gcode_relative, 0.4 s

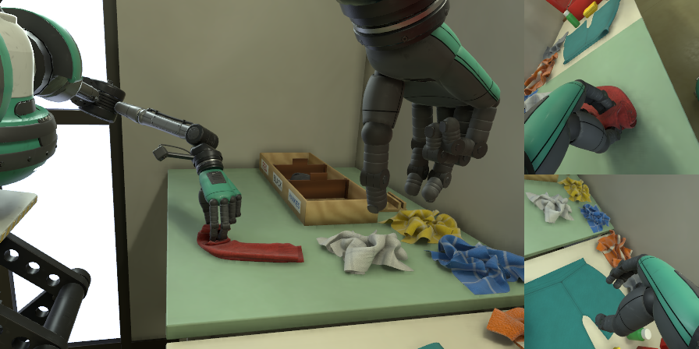R 503 -380 278, -1 1 -100, 89 45 0, 49, tips 15 15 125, 23 79 126, 6 79 126, -10 40 66, -22 39 59. L 405 143 17, 2 -9 -100, -25 96 -9, 9, tips 16 -37 122, 23 -61 124, 6 -61 124, -10 -40 65, -21 -39 59. Base. Camera 312 -685 377, 22 94 -26, 98 -21 4

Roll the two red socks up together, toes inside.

T2 G91 G1 X1.3 Y-4.7 Z-0.6 A0.0 B0.0 C0.0 S5.0
T2 M100 (thumb) -0.1 -6.8 -0.3
T2 M100 (index) -0.2 3.6 0.2
T2 M100 (middle) 0.0 4.7 -0.7
